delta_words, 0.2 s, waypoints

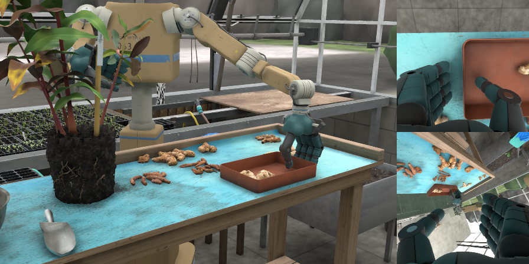R -307 238 1756, 88 47 10, 8 -35 93, 91, tips 0 -60 180, 43 57 184, 14 57 184, -14 57 184, -43 57 184. L 380 524 1672, -1 100 -6, -80 -4 -60, 59, tips 0 44 180, 43 -41 184, 14 -41 184, -14 -41 184, -43 -41 184. Camera 563, 0 24 97, 100 -2 0

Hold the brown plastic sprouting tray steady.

R right 0 open 1t500499500i500500500m500500500r500500500l500500500 L up 15 near 1 open 1t500500500i500500500m500500500r500500500l500500500
